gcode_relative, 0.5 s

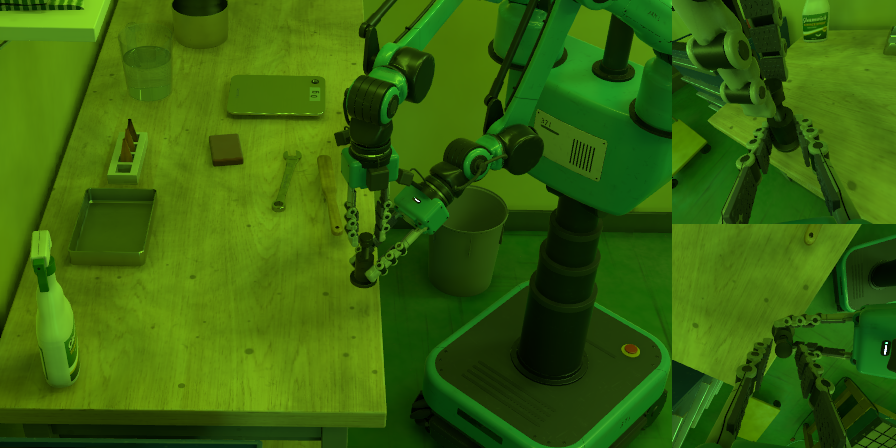R 753 21 167, -1 0 -100, -89 45 1, 34. L 745 20 92, 86 -10 -50, -11 -99 0, 30. Camera 1819 966 1275, -57 -55 -61, -70 71 2

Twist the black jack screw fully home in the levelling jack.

T1 G91 G1 X0.5 Y-0.2 Z0.0 A0.2 B-0.2 C59.9 S34.4
T2 G91 G1 X0.0 Y0.0 Z0.0 A0.0 B0.0 C0.0 S20.5
